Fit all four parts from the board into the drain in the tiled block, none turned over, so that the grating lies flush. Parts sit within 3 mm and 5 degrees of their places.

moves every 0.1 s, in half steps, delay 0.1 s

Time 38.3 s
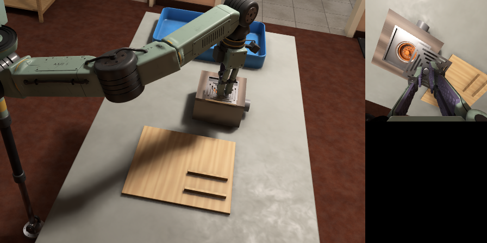C542 R545674488499600499536500407014e475632430

R511518572
R506530536
R503522511
hold
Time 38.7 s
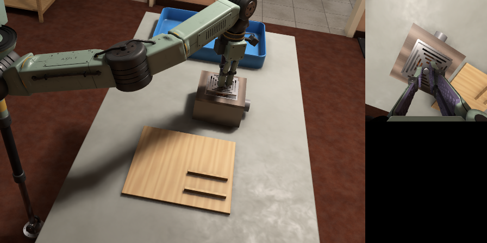C542 R547678501500600500536500407014e479634443

hold
hold
R500504500500502500500
R500510500
R500516500
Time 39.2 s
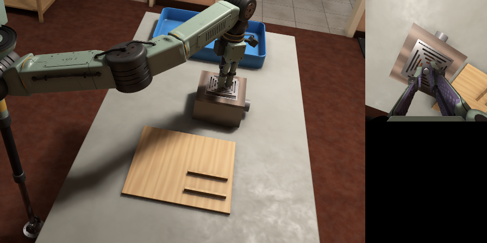C542 R547679501500600500535500406014e479635442

R500514500
R500508500
hold
hold
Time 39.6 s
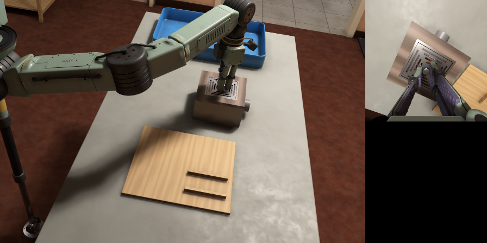C542 R547682501500600500535500406014e480636442

R500502500500500500514
hold
hold
hold
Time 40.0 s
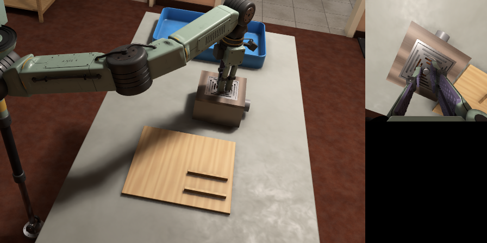C542 R547682501500600500535500406024e480636442

hold
hold
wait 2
R498476499500500500540
R497454498502500497540
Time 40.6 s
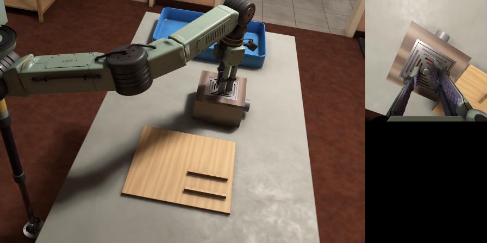C542 R547680501500600500535500406028e479635442

R490442497504500486540
R481448493507500476537
R475460492509500470500
R475470492510500468500
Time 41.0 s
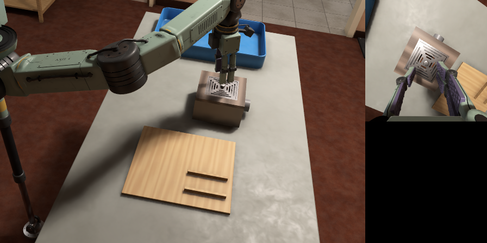C542 R544670500513599503535499406054e476630436

R475472492511498467500
R473474491510498468500e467502427
R473474491510500468500e476516439
R476474493509500470500e476516443
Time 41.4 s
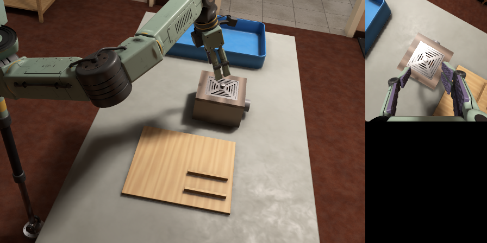C542 R538664498537593510535496406070e469627419

R480476495508500475500
R483482497507500481500
R489492498503500490500
hold
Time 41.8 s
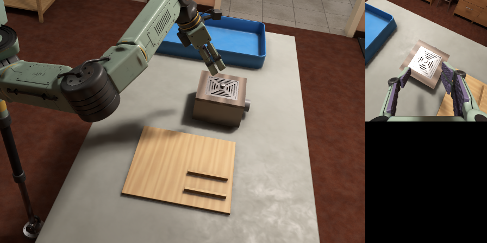C542 R534660497553584514534495406070e463628409

hold
hold
hold
hold
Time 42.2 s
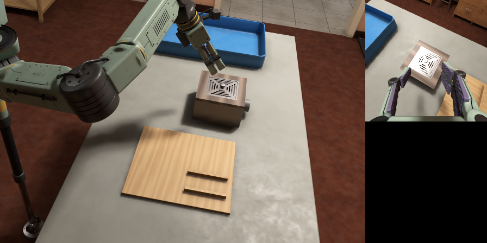C542 R534660497553584514534495406070e463628409

hold
hold
hold
hold
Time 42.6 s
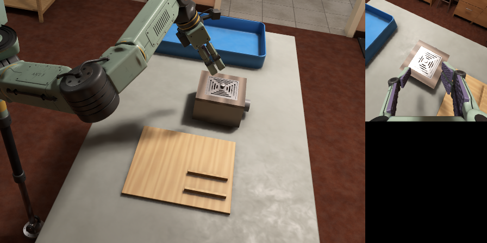C542 R534660497552584514534495406070e463628409

hold
hold
hold
hold
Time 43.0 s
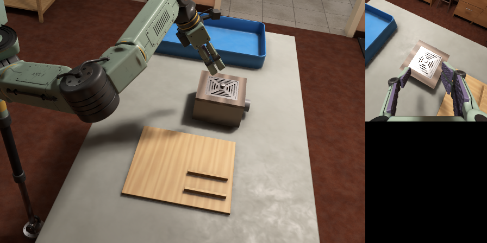C542 R534660497552584514534495406070e463628409

done
